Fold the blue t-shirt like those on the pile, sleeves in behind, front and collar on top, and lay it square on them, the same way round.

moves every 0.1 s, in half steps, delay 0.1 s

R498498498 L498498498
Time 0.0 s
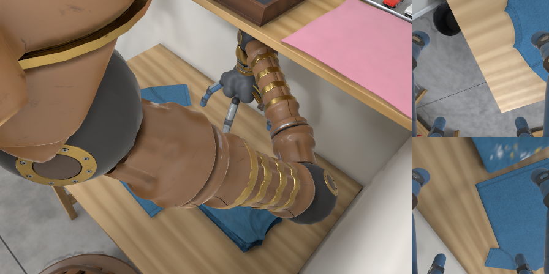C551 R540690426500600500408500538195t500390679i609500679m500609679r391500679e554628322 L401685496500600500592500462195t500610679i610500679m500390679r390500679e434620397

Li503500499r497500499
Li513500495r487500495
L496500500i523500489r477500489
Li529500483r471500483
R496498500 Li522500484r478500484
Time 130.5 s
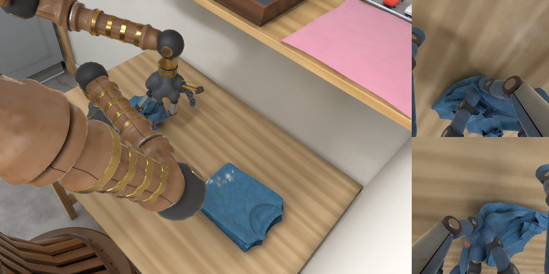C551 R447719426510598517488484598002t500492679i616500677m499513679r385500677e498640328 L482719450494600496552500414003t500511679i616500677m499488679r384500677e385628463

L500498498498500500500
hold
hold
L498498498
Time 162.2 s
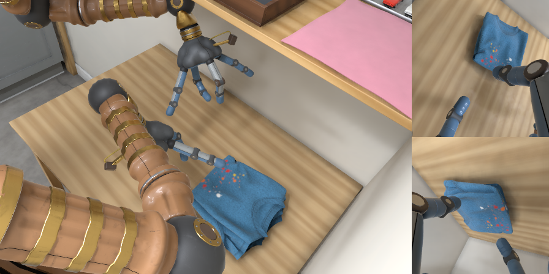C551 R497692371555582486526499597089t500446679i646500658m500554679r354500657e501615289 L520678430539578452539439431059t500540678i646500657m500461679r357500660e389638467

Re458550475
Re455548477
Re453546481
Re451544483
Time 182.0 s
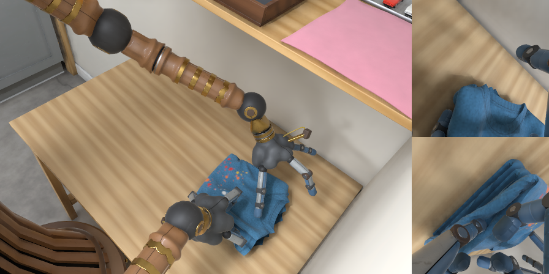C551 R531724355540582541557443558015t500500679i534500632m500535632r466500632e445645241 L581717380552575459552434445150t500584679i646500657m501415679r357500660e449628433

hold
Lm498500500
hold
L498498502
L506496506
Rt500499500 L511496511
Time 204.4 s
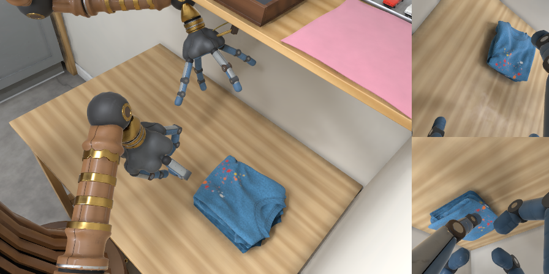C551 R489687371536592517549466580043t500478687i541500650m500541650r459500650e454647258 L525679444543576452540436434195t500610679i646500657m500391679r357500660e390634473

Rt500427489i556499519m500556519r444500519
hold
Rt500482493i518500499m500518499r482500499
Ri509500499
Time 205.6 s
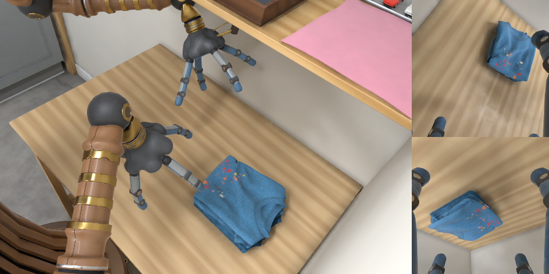C551 R489687371536592517549466580195t500390679i609500679m500610679r391500679e454647258 L525679444543576452540436434195t500610679i646500657m500391679r357500660e390634473

hold
hold
hold
hold
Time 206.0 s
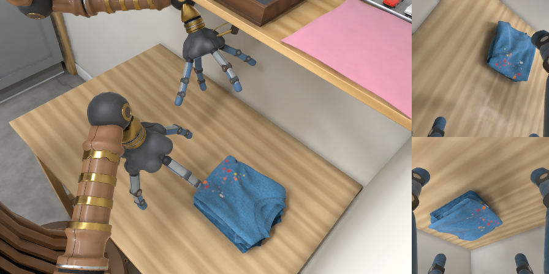C551 R489687371536592517549466580195t500390679i609500679m500610679r391500679e454647258 L525679444543576452540436434195t500610679i646500657m500391679r357500660e390634473

hold
hold
hold
hold
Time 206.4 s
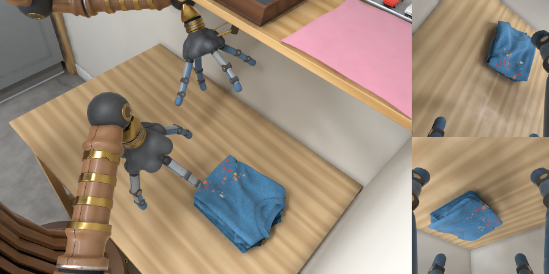C551 R489687371536592517549466580195t500390679i609500679m500610679r391500679e454647258 L525679444543576452540436434195t500610679i646500657m500391679r357500660e390634473

done
